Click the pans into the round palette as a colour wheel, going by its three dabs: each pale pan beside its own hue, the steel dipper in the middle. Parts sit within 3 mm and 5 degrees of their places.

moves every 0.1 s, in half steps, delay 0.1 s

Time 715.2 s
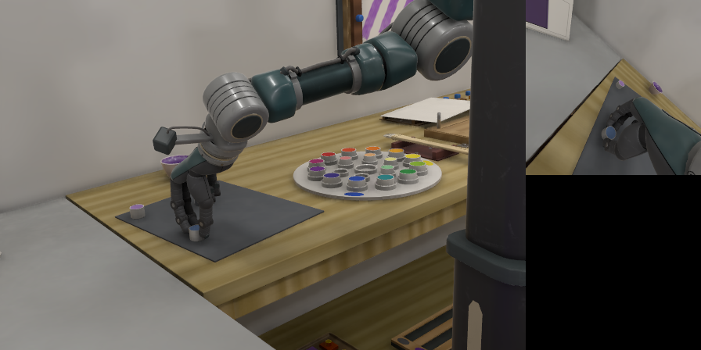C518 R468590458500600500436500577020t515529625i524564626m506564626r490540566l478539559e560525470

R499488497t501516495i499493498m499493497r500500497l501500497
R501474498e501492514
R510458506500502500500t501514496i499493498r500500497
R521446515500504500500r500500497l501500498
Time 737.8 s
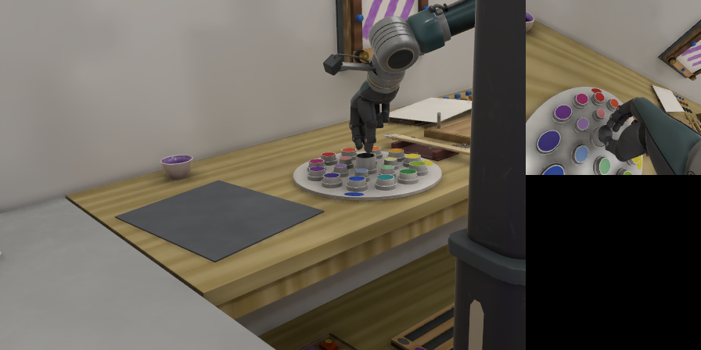C518 R544580522501600499483502599010t516536622i523561624m506561624r490540565l479539559e625500488

R498502499t499495502i501502501m500502501r500500501l500500501
R498502499t500502500i500499500m500499500e497494505
R499504497t501509497i499496499m500495498r500501498l500500498
R499504497t500498501i500501501m500501501r500500501l501500500
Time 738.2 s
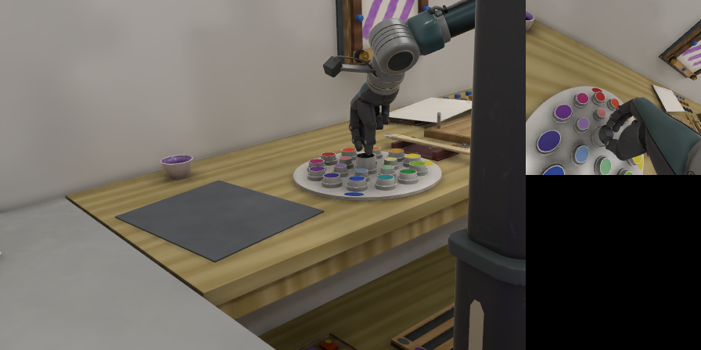C518 R544580522501600499483501599010t515536623i523561624m506561624r490540565l478539559e624500488

R498504496r500500501
R499504497t499492502
R499512497l500500501
R503524499
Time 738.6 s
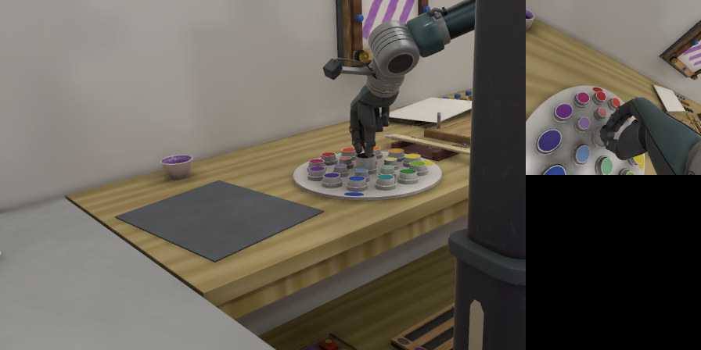C518 R544581522501600499483501599016t515532624i524563626m506563625r490540566l479539559e624500488

R503534499
R506544497
R507546495
R507546495495500497500t502504500i501505502m501505502
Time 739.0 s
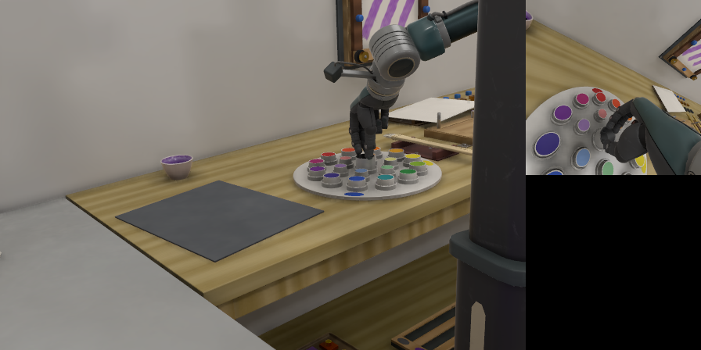C518 R544582523499600501483499599016t514528624i523559624m506559624r490540566l479539560e623501487

Rt502505500i501506502
Ri502507502m501506503
Rt502506500i502508503m500507503
R507530492t503507500i502509503m500508504
